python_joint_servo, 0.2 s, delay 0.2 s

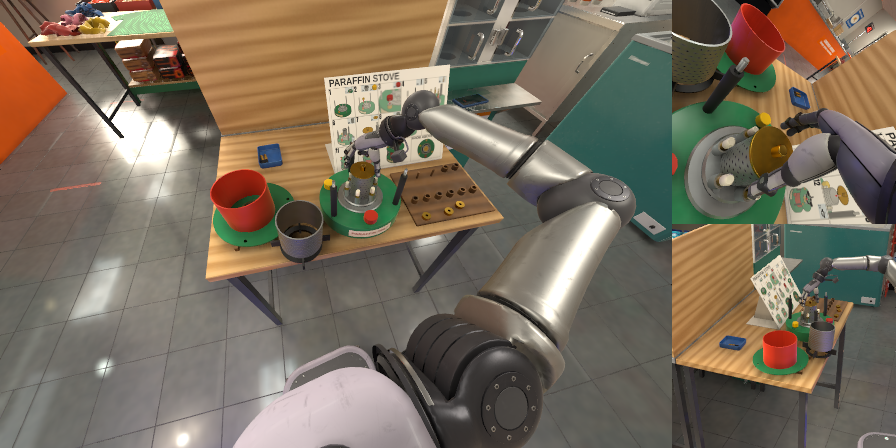R joints 123 72 60 94 -65 -56 -25, 523 -271 152, 0 1 -100, 77 64 1, 76, tips 12 -5 105, 20 83 106, 6 84 105, -8 34 54. Torso joints 707. Base. Head -22 55. Camera 118 -30 561, 53 -21 -82, -38 -93 0
arm.servo_j([2.148, 1.249, 1.040, 1.643, -1.135, -0.972, -0.430])
arm.gripper.move(0.076)
arm.move_thumb(0.012, -0.005, 0.105)
arm.move_index(0.020, 0.083, 0.106)
arm.move_middle(0.006, 0.084, 0.105)
arm.move_ring(-0.008, 0.034, 0.054)
torso.move(0.707)
base.move(0.000, 0.000, 0.000)
head.move(-0.386, 0.961)

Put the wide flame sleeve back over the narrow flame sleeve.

arm.servo_j([2.260, 1.362, 1.094, 1.862, -1.083, -0.965, -0.389])
arm.gripper.move(0.054)
arm.move_thumb(0.012, 0.006, 0.105)
arm.move_index(0.020, 0.071, 0.106)
arm.move_middle(0.006, 0.073, 0.105)
arm.move_ring(-0.008, 0.034, 0.055)
head.move(-0.384, 0.961)
